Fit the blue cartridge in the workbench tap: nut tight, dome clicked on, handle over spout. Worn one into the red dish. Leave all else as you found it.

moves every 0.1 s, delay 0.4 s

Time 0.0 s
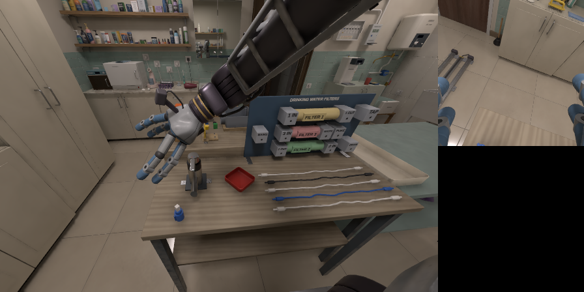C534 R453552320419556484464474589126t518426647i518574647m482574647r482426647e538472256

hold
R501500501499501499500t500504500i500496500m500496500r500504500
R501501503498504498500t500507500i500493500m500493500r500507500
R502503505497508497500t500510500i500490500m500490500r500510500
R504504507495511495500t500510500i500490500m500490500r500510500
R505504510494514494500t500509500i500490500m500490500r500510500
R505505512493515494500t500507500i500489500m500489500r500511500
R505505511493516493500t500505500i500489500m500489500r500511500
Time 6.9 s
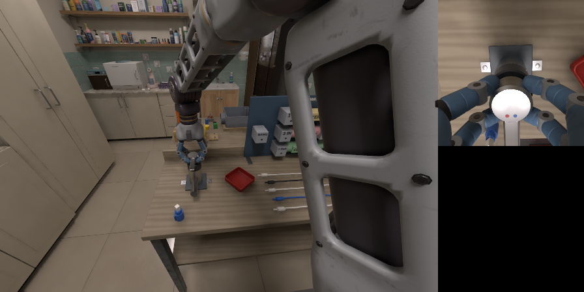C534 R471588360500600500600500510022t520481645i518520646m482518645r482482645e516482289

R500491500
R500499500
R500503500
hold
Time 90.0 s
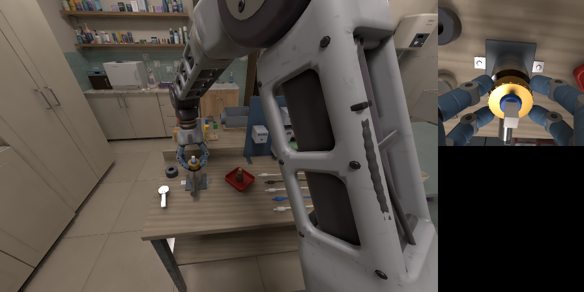C534 R471595360506599490595498531037t520474645i518528645m482527645r482473645e511487297

R500500499500443500500m500501500
R500500499500444500500
R501500499500444500500i500501500
R501500499500444500500
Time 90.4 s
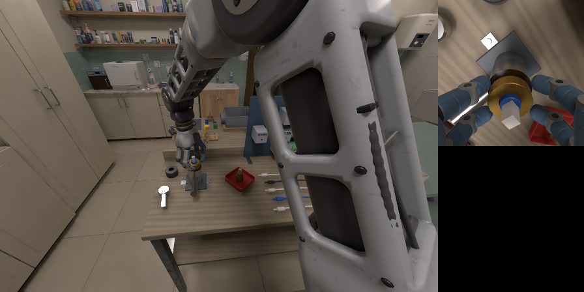C534 R471595360511599497541498591042t519471646i518529646m482529647r482470646e510486295

R501499500501444500500
R501500500500444500500
R501499500500444500500
R501500500500445500500
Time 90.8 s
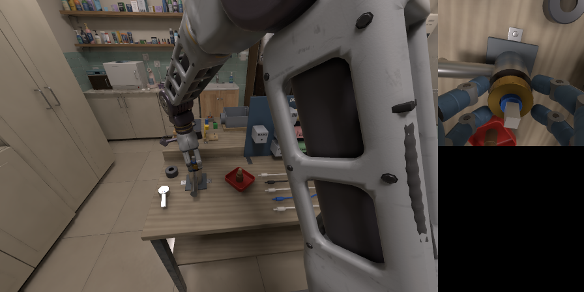C534 R471595360510599506459498591043t519470647i518530646m482530647r482470646e512484291

R501500500500446500500
R500500500500447500500
R500500500500447500500
R500500501500446500500
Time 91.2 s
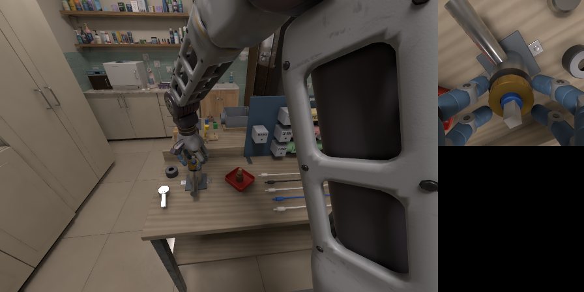C534 R471595360502599512405498532044t519470647i518530646m482530647r482470646e515482288

R501500501500446500500
R501500501500445500500
R500500501501444500500
R500500501500443500500
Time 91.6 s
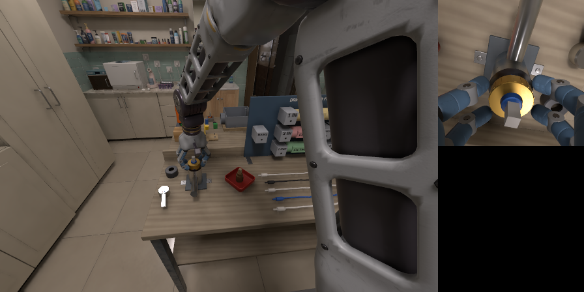C534 R471595360493599509411498455044t519470647i518530646m482530647r482470646e517481288

R500500500500449500500
R500501500500469500500
hold
R500500500500498500500
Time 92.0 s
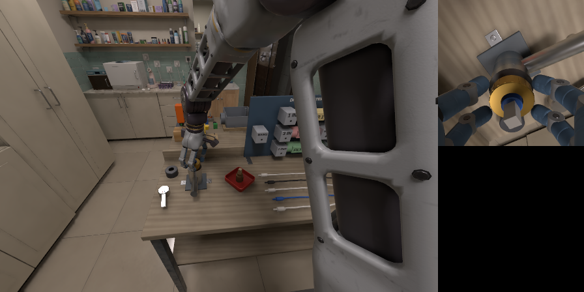C534 R471595360488599501471498404044t519470647i518530646m482530647r482470646e518482290

R500500500
hold
Rt500502500i500499500m500498500r500501500
R500500500500501500500t500505500i500495500m500494500r500505500
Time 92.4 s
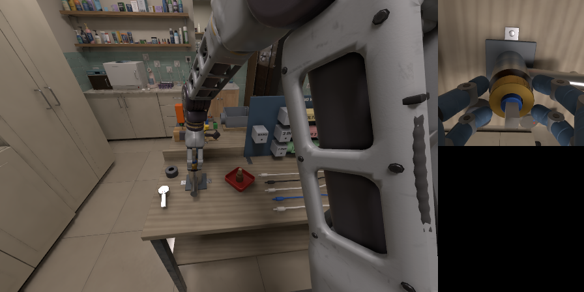C534 R471595360489599495519498402044t519470647i518530646m482530647r482470646e517484293

Rt500509500i500492500m500491500r500508500
R500500500500501500500t500505500i500491500m500495500r500504500
Rt500505500i500496500m500498500r500504500
Rt500502500i500499500m500497499r500501500
R500500500500505500500t500520493i500474490m500471489r500527490
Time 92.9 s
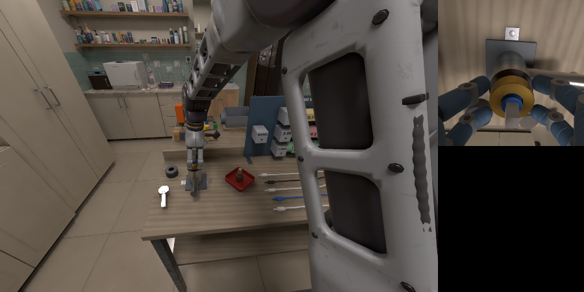C534 R471595360489599495519498402041t519472647i518529646m482529647r482471646e517484293

R500500500500525500500t500535481i500453472m500452471r500546473
R500500499500545500500t500542472i500445458m500444457r500554459
R500500499500554500500t499536479i500451468m500450467r500547469
R500499500500554500500t497527486i500459477m500458476r500540477
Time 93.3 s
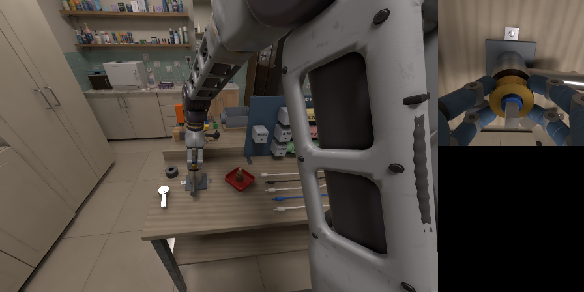C534 R471595360489599496518498402032t519476647i518525647m482525647r482476646e517484293

R500499500500554500500t497524488i500461479m500460478r500538479
R499499500500554500500t497530484i500454471m500452469r500545471
R499499500500554500500t497535479i500449464m500448462r500550464
R499499500500554501500
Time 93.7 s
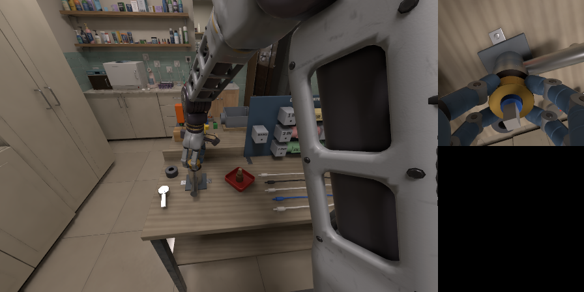C534 R471595360489599502464498407023t521482644i518522645m482522646r482479645e518482290

R499499501500554501500m500448464
R499499501500554500500t497534480i501451466m501449464r501549466
R499499501500554500500
R499499501500555500500t497533481i501451467m501450465
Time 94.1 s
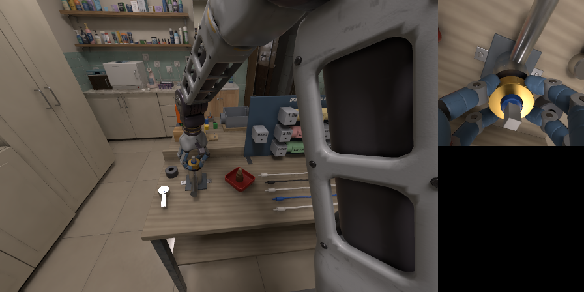C534 R471595360494599509408498460024t521482645i518522645m482522646r482479645e517481288

R499499501500557500500
R499499502500557500500
R500499502500557500500i501451467m501450466r501548467
R500499502500557500500i501451467m501450465r501549467
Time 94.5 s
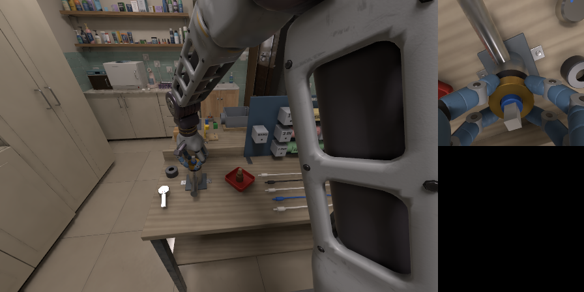C534 R471595360502599511407498537024t521482645i518522645m482522646r482479645e515482288

R500499501500556500500i501451467m501450466r501549467
R501499501500556500500i501451467m501450466r501549467
R501499501500557500500t497532482i501452468m501450467r501548468
R501499501500557499500t497527486i502458475m502457474r502542475
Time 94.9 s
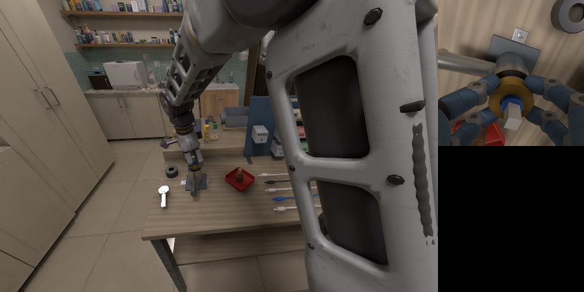C534 R471595360510599506466498594024t521482645i518521645m482522646r482479645e511484291

R501499501500556499500i502458475m502456474r502542475
R501499501500556500500t497531483i502454470m502452468r502546470
R501499501500557500500t496529485i502456473m502454471r502545472
R501499500500557500500t496532482i502452468m502451466r502548468
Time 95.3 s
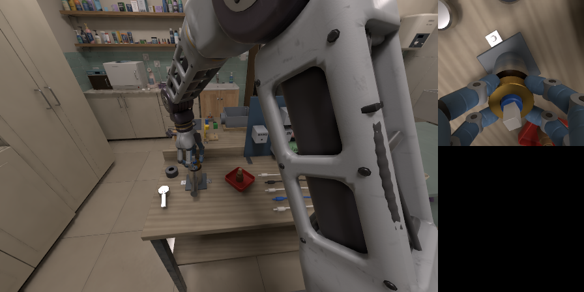C534 R471595360511599496546498589024t521482645i518521645m482522646r482479645e510487295

R502499500500556500500t497534480i502450465m502448463r502550465
R502499500500556500500t497531483i502454470m502452469r502546470
R501499500499556500500t497527487i502458476m502457475r502542475
R501499500499556500500t497530484i502455471m502453470r502545471
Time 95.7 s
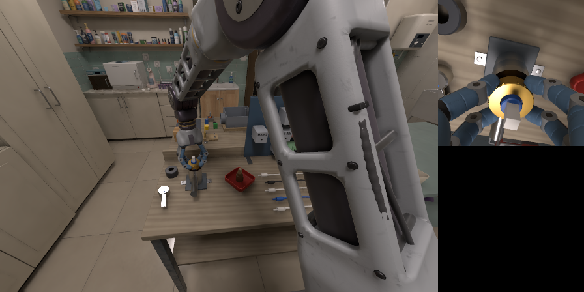C534 R471595360505599489597498525024t521482645i518522645m482522646r482479645e511487297

R501499500500540500500t497527487i502458476m502456474r502542475
R500499500500518500500t497525489i503461479m503459477r503539478
R500499500t497526487i503459476m503457475r503541476
Rt497525488i503461478m503459477r503539478
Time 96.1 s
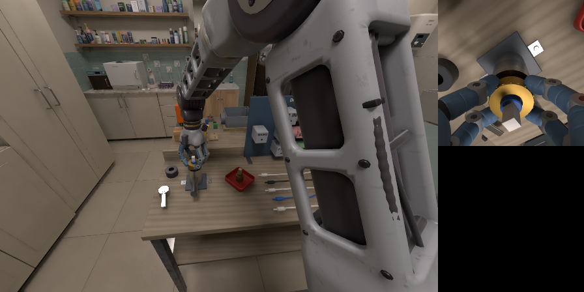C534 R471595360495599489584498445024t520481645i518522645m482522646r482479645e514486296

Rt498525488i503462479m503460478r503538479
Rt499512496i501481493m501480493r501519493
Rt500499500i500500501m500500501r500501500
R500499500500501500500i500501500m500501500r500500501
